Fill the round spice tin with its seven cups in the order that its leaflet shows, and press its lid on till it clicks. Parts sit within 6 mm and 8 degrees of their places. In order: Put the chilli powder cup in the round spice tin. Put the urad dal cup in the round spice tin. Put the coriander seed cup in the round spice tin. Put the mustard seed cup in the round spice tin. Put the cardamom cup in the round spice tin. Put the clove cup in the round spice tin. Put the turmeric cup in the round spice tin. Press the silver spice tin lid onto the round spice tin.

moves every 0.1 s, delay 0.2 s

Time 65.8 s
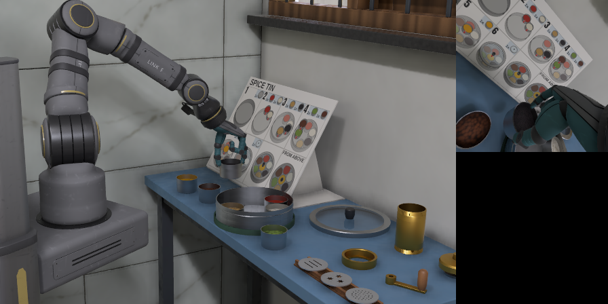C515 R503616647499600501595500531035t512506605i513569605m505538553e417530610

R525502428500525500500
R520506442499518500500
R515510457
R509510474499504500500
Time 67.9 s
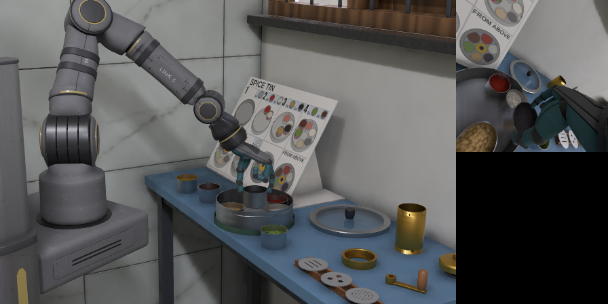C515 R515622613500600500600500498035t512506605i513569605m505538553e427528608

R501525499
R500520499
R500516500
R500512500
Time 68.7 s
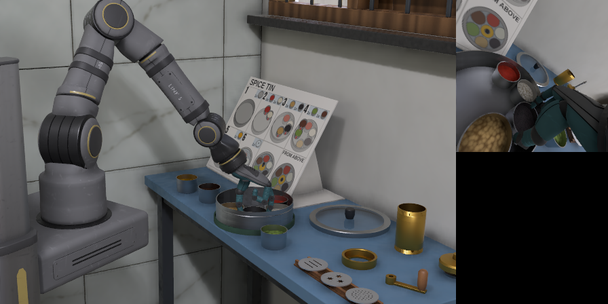C515 R515634613499600501600501497035t513506605i513569605m505538552e436529606

hold
Rt501506500i500494500
R500499500t500501500i500500501
Rt500499500i500501500
R500497500t500498500i500501500
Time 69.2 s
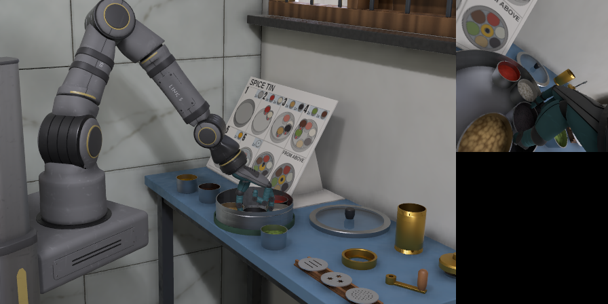C515 R515634613499600501600501497036t513505605i513570605m505538552e437529606

R501490500t500498500i500501499
R502481497t500497500i500502500
R507472483t500492500i500510500m500499504
R513468467499500499500t500490500i500513500m500500505
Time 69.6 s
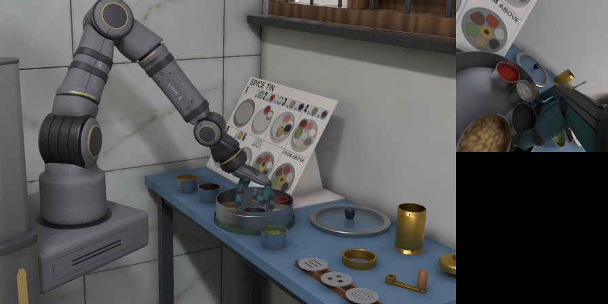C515 R515631613499600501600501497039t513503605i513572605m505538552e434528606

R518477453t500493500m500500505
R520491448499499499500m500500505
R518506451m500500505
R515516462
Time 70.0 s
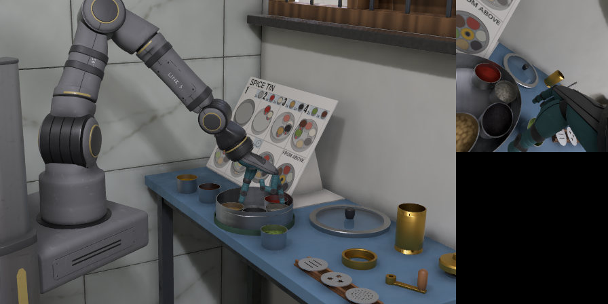C515 R519624602499600500600501497055t512493604i513585605m505537557e434525601

R510519475m500500502
R506516487
R503510495
hold
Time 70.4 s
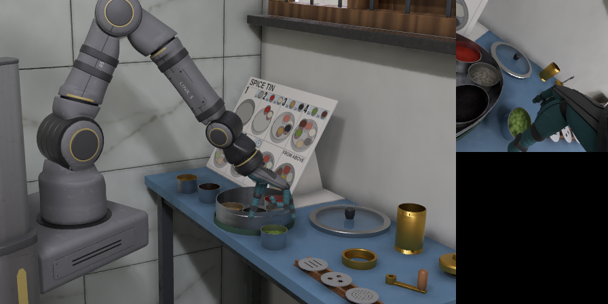C515 R523629590500600500600500498055t513494604i513585605m505537562e446523585

hold
hold
hold
R501506500t500504500i500496500
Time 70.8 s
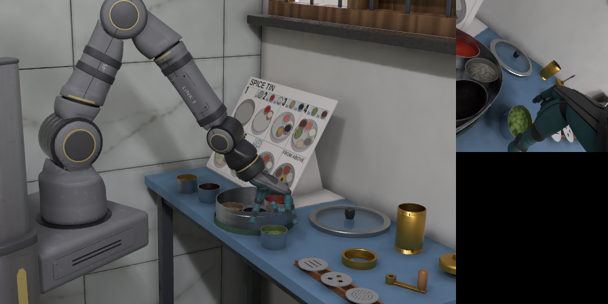C515 R524630590500600500600500498055t513494604i513585605m505537562e447524584

R501512500t500509500i500490500e512504492
R501516500500501500500t500511500i500488500e515505491
R501515500t500510500i500489500
R500510501t500505500i500495500
Rt500499500i500499500
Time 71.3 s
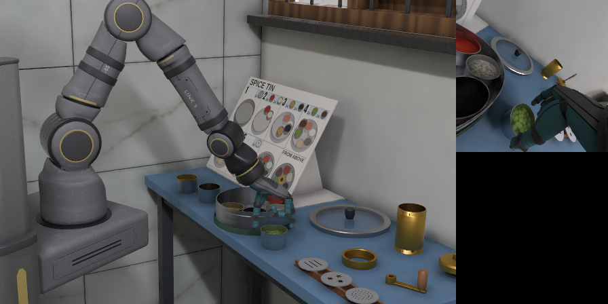C515 R524633590500600500600500498042t513502605i513575605m505537562e450525582

Rt500503500i500496500
Rt501508500i501491500m500500498
Rt501511500i501489500m500500497
hold
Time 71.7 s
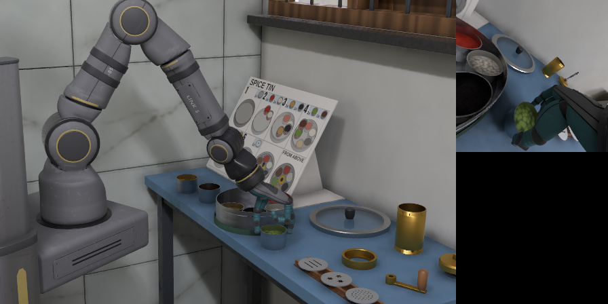C515 R524636590500600500600500497037t512505605i513572605m505537562e452525581

R500495500t500511499i500489499m500500497
R500486499
R500477501m500500497
R498472504
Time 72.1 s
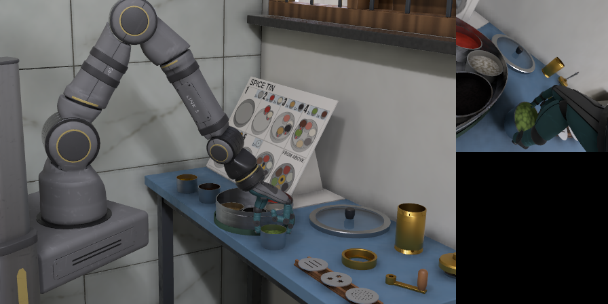C515 R524635590500600500600500497036t513505604i513570605m505537558e451525582

R497471507
R497470509m500500498
R497469510
R493470520500493499500
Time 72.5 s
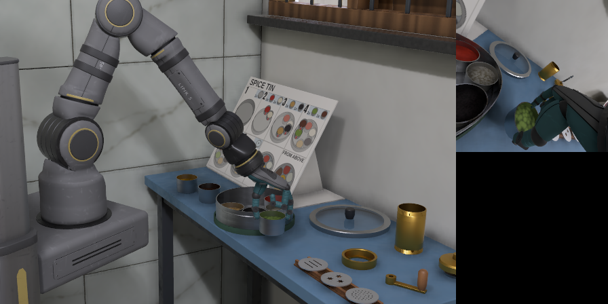C515 R523627591500600500600500497035t513505604i512570605m505537556e444523586

R483475539500478500500m500501498
R473483559499464500500
R466491573499456500500
R464496577500454500500
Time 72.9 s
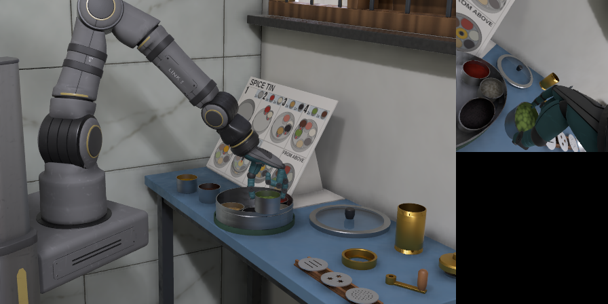C515 R518617602500600500599500516036t513505604i512570605m505538553e433520589

R465498575500454500500
R469500567501459500500
R476505555501470500500
R483509539501483500500
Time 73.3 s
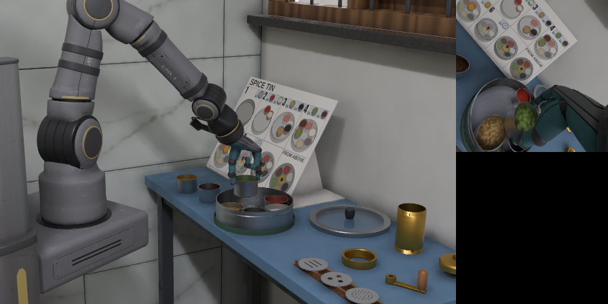C515 R507617626500600499579501562036t513505604i512570605m505538553e433519584

R490509523
R495507511
hold
hold
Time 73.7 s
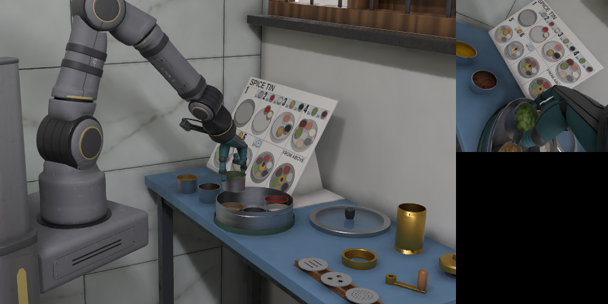C515 R502620636500600500569500573036t513505604i512570605m505538553e435520587

hold
hold
R501508500
R502516500
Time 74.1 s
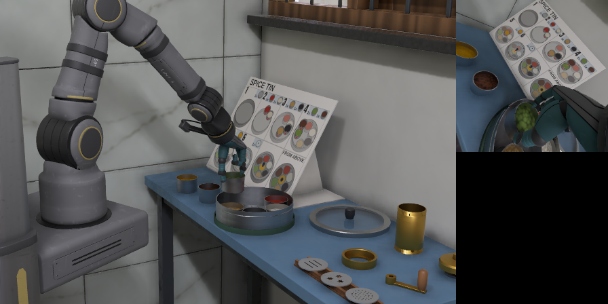C515 R502620636500600500569500573036t513505604i512570605m505538553e435520588

R501525501
R500529500
R499528500
R500523499
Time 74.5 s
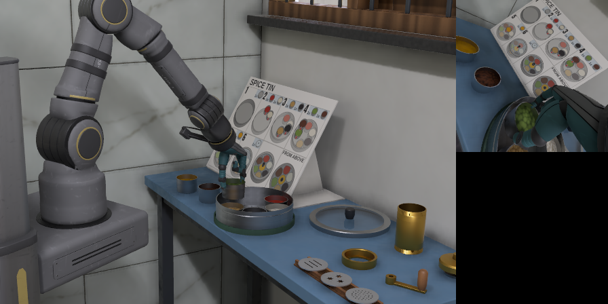C515 R502625636500600500569500573036t513505604i512570605m505538553e438522590

R500518500
R500514500501500499500
hold
hold
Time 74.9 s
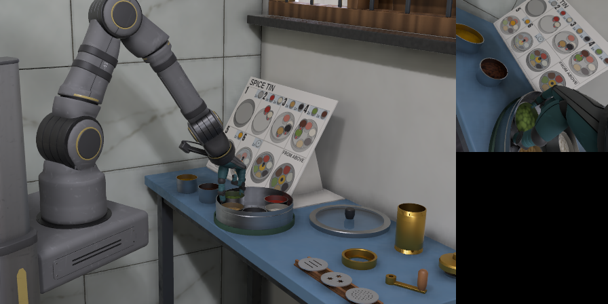C515 R502634636500600500569500573036t513505604i512570605m505538553e442525596

R501501499500500500500
hold
hold
hold
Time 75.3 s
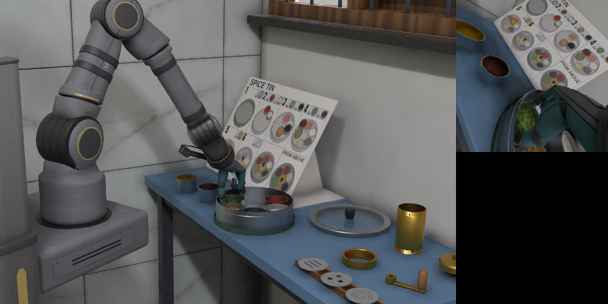C515 R502635636501600501569499573036t512506604i512570605m505538553e442526597

R501500500t500506500i501495500
R501499500t500499500i500499500
Ri500501500
R500497500t500498500i500501500
R500492500t500498500i500502500
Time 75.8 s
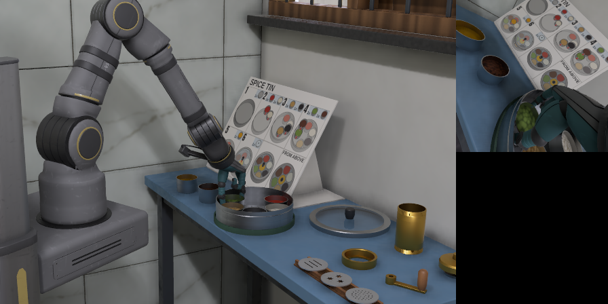C515 R502635636501600500569499573038t512504604i512572605m505538553e442525597

R499484502t500497500i500503500
R494474511t500493500i500509500m500499503
R487468523t500491500i500511500m500500505
R479472539500501500500m500500505
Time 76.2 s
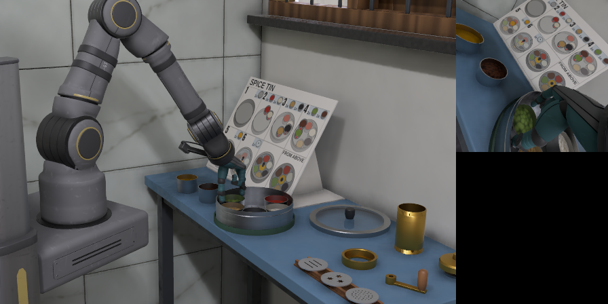C515 R501630637500600500569499573044t512500604i512576605m505538553e440524593

R472483552499502500500m500500505
R470497557500503500500m500499504
R471508553m500499504
R479515539500502500500
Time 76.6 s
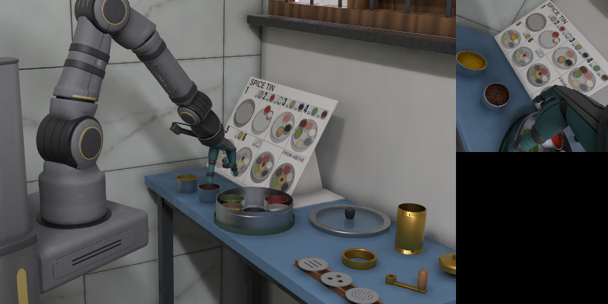C515 R495624649500600500569500572055t512493604i512585605m505537559e436522592

R486519524t500501500
R493515513
R498510505
hold
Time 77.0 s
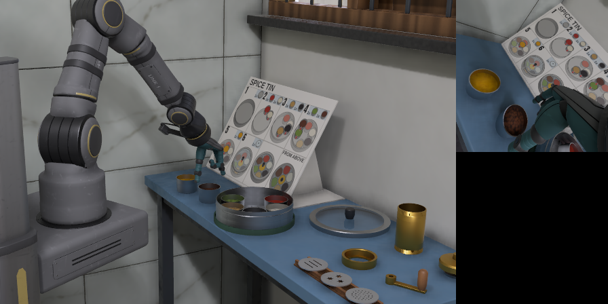C515 R488629661501600499571500571054t512494604i512585605m505536562e432525602

hold
hold
hold
hold
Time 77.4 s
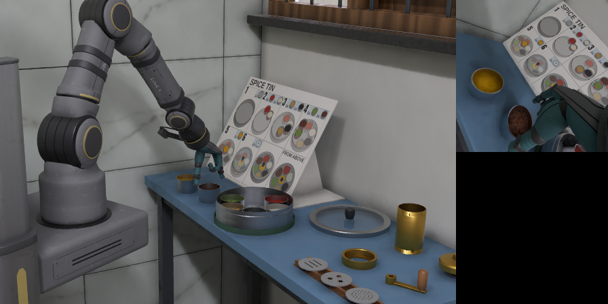C515 R487631662500600500571500571054t512494604i512585605m505536562e436526602

R500507499500500501500t500507500i500495500
R500512500t500512500i500489500
R500515500t500512500i500489500
R500513501t500506500i500490500
R500508500501500500500t500505500i500496500
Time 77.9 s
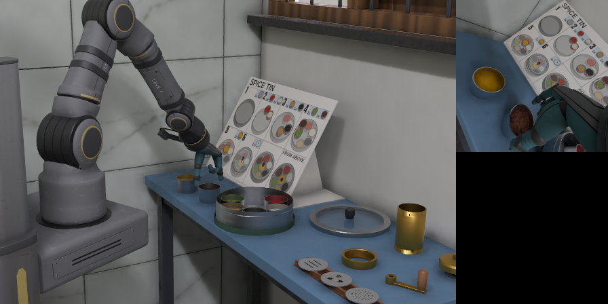C515 R487633662500600499571501571041t512503604i512576606m505536562e440527601

R500504500t501509500i501493500m500500498
Rt501513500i501490500m500500497
hold
Rt501512499i501489499m500500497
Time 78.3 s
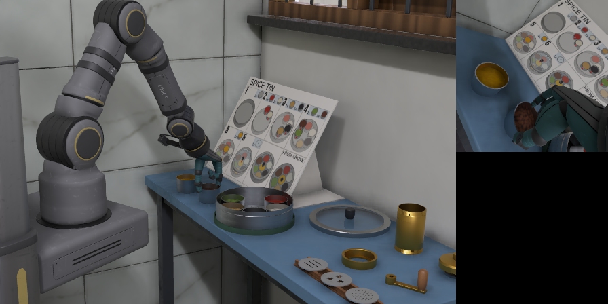C515 R487636662500600500571500571034t513507604i513572605m505536561e444528600

Rm500500497
R501497500
R501489500t500511499m500500497
R503482498499500500500
R505475497500500500500e460493510
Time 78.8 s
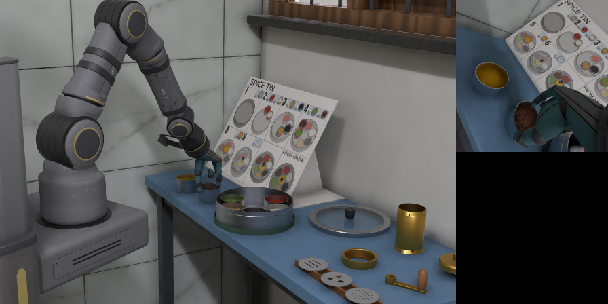C515 R487635662500600500571500571033t513508604i513572605m505537557e443527600

R507471496m500500498e456495511
R509467496e462496505
R512468493500505500500e467498504
R521471485499519500500t501511499m500501499e463505513
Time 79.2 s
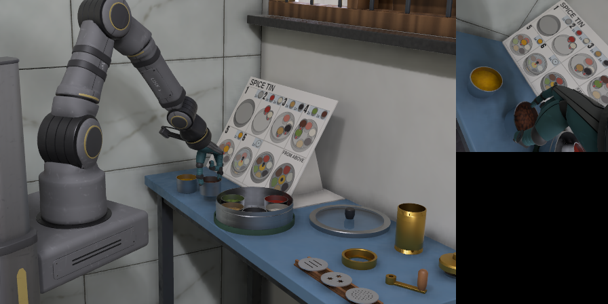C515 R488628661499600500571500571034t512508604i513572605m505537554e430525603

R532475478499534500500
R543481471499548500500
R548486468500554498500
R546493470499553498500
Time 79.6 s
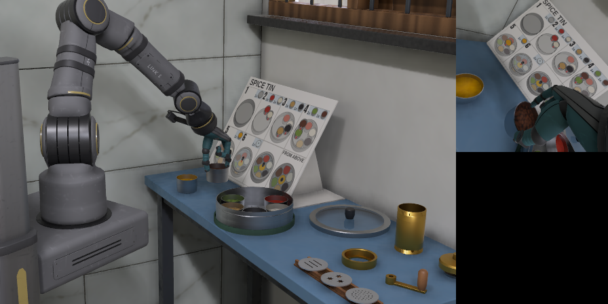C515 R494620657498600500581502559034t512508604i513572605m505537553e421526606

R539499474499546498500
R533506478499531499500
R526510482500517499500
R518510487
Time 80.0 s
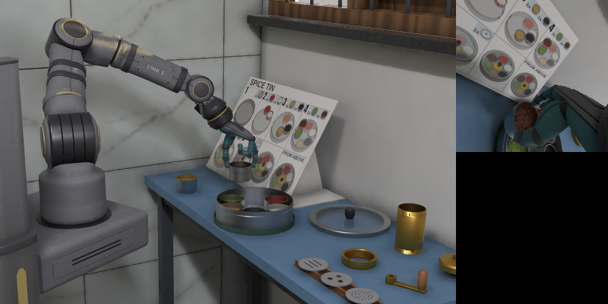C515 R509617647499600500600501500034t513508604i513572605m505538553e412547626

R510507493
R504504497
hold
hold
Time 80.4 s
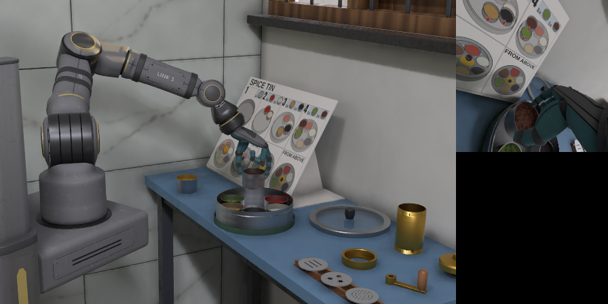C515 R515620643500600500600500490034t513508604i513572605m505538553e415549628

hold
R501507498
R501515498500499500500
R501524498
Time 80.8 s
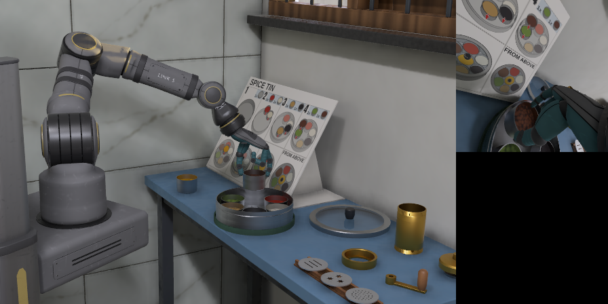C515 R515620643500600500600500490034t513508604i513572605m505538553e416549628

R501528499
R501526500
R501522500e504509505
R500517500
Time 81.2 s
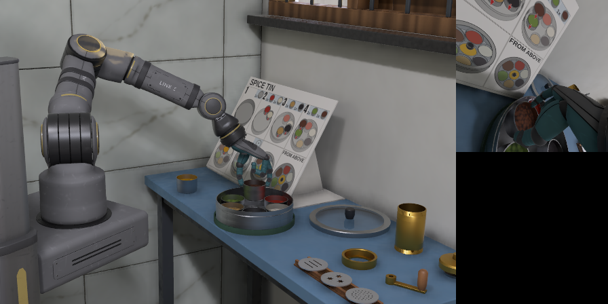C515 R515629642500600500600500491034t513508604i513572605m505538553e418551629

R500514500
hold
hold
R501501500
